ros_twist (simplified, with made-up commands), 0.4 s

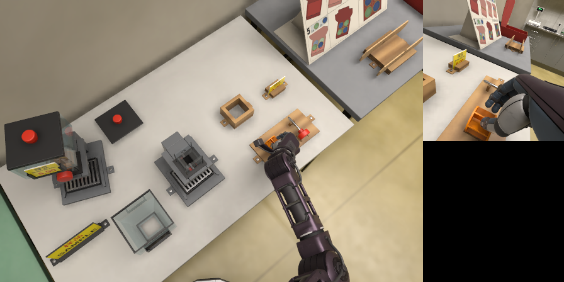R 285 -634 834, 40 -12 -91, -17 -98 5, 15, tips 13 25 105, 20 53 105, 5 53 105, -8 34 55, -18 33 50. Base. Camera 184 -219 1791, 25 -27 -93, -75 -66 -1

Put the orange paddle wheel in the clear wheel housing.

twist: {linear: {x: 0.019, y: -0.005, z: -0.038}, angular: {x: 0.00, y: 0.00, z: 0.00}}
gripper: {position: 0.015}
thumb: {thumb_x: 0.000, thumb_y: 0.000, thumb_z: 0.000}
index: {index_x: 0.000, index_y: 0.000, index_z: 0.000}
middle: {middle_x: 0.000, middle_y: 0.000, middle_z: 0.000}
ring: {ring_x: 0.000, ring_y: 0.000, ring_z: 0.000}
little: {little_x: 0.000, little_y: 0.000, little_z: 0.000}
cmd_vel: {linear: {x: 0.000, y: 0.000}, angular: {z: 0.000}}
